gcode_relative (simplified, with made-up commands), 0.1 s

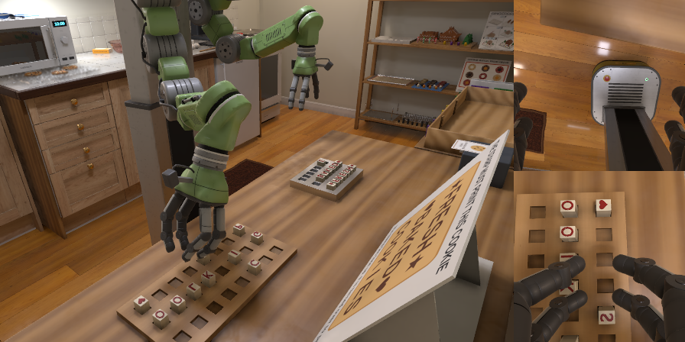R 422 -589 75, -8 -45 -89, -99 16 1, 24, tips 18 -20 147, 18 20 147, -18 20 147, -18 -20 146. L 343 181 127, 0 0 -100, 0 -100 0, 126, tips 18 74 147, 18 -74 147, -18 -74 147, -18 74 147. Base. Camera 773 -978 486, -42 78 -46, 89 46 -2

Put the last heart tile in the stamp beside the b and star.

T1 G91 G1 X-5.5 Y-22.0 Z-0.4 A0.0 B0.0 C0.0 S23.9
